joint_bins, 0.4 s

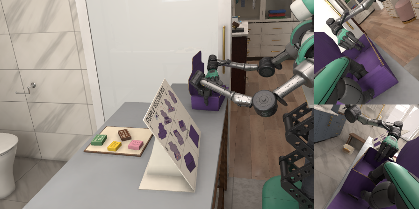R joints 48 21 -17 65 88 -100 -72, 520 -135 36, -18 36 -92, -2 93 37, 0, tips 14 40 123, 22 52 125, 4 53 124, -11 43 56, -22 43 50. L joints 55 25 -36 74 87 -85 -66, 542 73 46, 1 -19 -98, 8 98 -19, 8, tips 16 -33 123, 23 -56 123, 6 -56 123, -10 -44 56, -22 -42 51. Torso joints 243. Base. Camera 299 1531 645, 32 -87 -38, -95 -31 -8

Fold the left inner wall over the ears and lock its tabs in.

127 128 128 130 128 128 129 0 128 128 128 128 128 128 128 128 128 128 128 128 128 128 128 118 128 146 121 153 127 111 1 129 124 126 128 131 127 128 129 127 128 128 128 128 128 128 128 128 128 128
